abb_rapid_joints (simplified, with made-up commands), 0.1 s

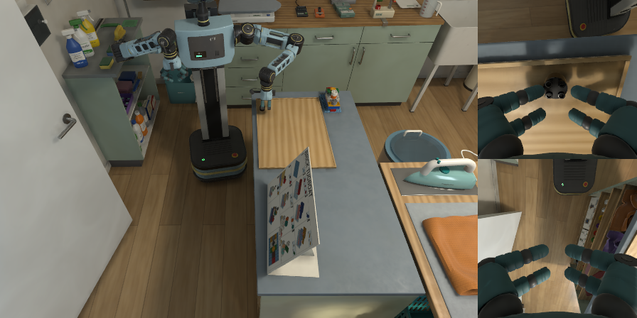R joints 109 47 -78 105 111 -111 -27, 415 -179 1145, 0 0 -100, 0 100 0, 19, tips 19 -18 109, 19 17 109, -19 17 109, -19 -17 109. L joints 56 74 -68 124 -103 86 -145, 382 285 877, 0 0 -100, -97 23 0, 31, tips 19 24 109, 19 -24 109, -19 -24 109, -19 23 109. Torso joints 685. Base. Camera 1763 -64 2037, -66 9 -75, 16 99 -3
T_ROB_R: MoveAbsJ [109.4,47.1,-78.0,105.1,110.8,-111.1,-26.7], v10, fine, tool0;
T_ROB_R: g_MoveTo 18.7;
T_ROB_R: Set_thumb [18.6,-18.0,108.7];
T_ROB_R: Set_index [18.6,17.0,108.9];
T_ROB_R: Set_middle [-18.6,17.3,109.2];
T_ROB_R: Set_ring [-18.6,-17.4,109.2];
T_ROB_L: MoveAbsJ [56.2,74.3,-68.1,123.9,-103.2,85.8,-145.1], v10, fine, tool0;
T_ROB_L: g_MoveTo 31.0;
T_ROB_L: Set_thumb [18.6,23.7,108.8];
T_ROB_L: Set_index [18.6,-23.5,109.2];
T_ROB_L: Set_middle [-18.6,-23.5,109.0];
T_ROB_L: Set_ring [-18.6,23.3,109.0];
Set_torso [685.1];
Set_base [0.0,0.0,0.0];

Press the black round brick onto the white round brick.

T_ROB_R: g_MoveTo 19.0;
T_ROB_R: Set_thumb [18.6,-18.1,108.8];
T_ROB_R: Set_index [18.6,17.2,109.0];
T_ROB_R: Set_middle [-18.6,17.4,109.1];
T_ROB_R: Set_ring [-18.6,-17.5,109.1];
T_ROB_L: g_MoveTo 21.2;
T_ROB_L: Set_thumb [18.6,18.7,108.8];
T_ROB_L: Set_index [18.6,-18.5,109.2];
T_ROB_L: Set_middle [-18.6,-18.5,109.0];
T_ROB_L: Set_ring [-18.6,18.3,109.0];
Set_base [0.2,0.0,0.0];
